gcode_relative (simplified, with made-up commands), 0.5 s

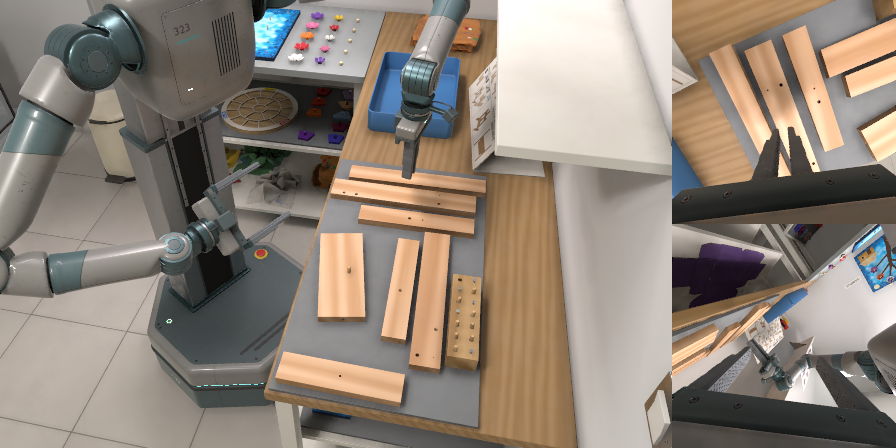R 305 -28 950, 0 100 0, -71 0 71, 120. L 457 296 898, 0 -2 -100, 31 -95 2, 15. Base. Camera 1085 -629 1818, -49 51 -71, 73 68 -1

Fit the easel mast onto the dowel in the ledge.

T1 G91 G1 X-0.1 Y0.4 Z0.0
T2 G91 G1 X-9.5 Y48.6 Z-16.9 A0.8 B-0.2 C10.4 S15.1
